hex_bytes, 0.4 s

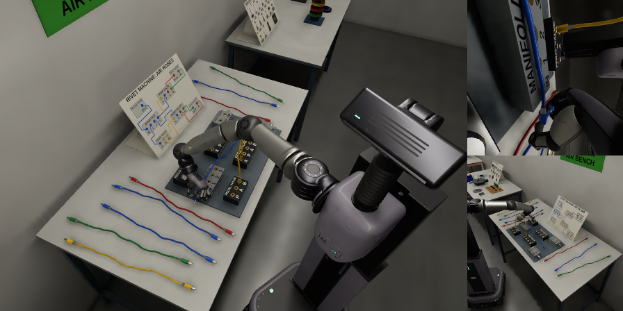R -102 1082 698, -20 83 -52, 93 0 -36, 16, tips 14 20 90, 14 59 92, 5 37 63, -8 34 56. Base. Camera 1118, 3 76 65, 100 -4 0

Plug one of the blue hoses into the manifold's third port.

80F7F37E7800800800E108008348008007BD809800800800800800800800800800
